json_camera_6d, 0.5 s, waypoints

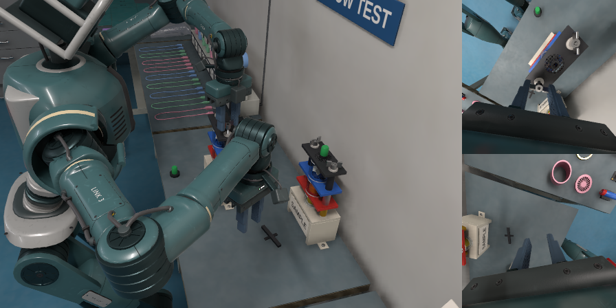R 38 140 829, -3 81 58, -70 40 -59, 32. L -8 -80 1015, -3 81 58, 76 -36 54, 35. Base. Camera 790, 3 -81 -58
{"right": {"position": [0.038, 0.140, 0.829], "rotation": [0.713, 0.421, -0.561, -0.701, 0.399, -0.592], "gripper": 0.032}, "left": {"position": [-0.008, -0.080, 1.015], "rotation": [-0.649, -0.459, 0.607, 0.761, -0.358, 0.541], "gripper": 0.035}, "base": [0.000, 0.000, 0.000]}

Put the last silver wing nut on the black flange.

{"right": {"position": [0.038, 0.140, 0.829], "rotation": [0.713, 0.421, -0.561, -0.701, 0.399, -0.592], "gripper": 0.032}, "left": {"position": [-0.008, -0.071, 1.021], "rotation": [-0.649, -0.459, 0.607, 0.761, -0.358, 0.541], "gripper": 0.000}, "base": [0.000, 0.000, 0.000]}
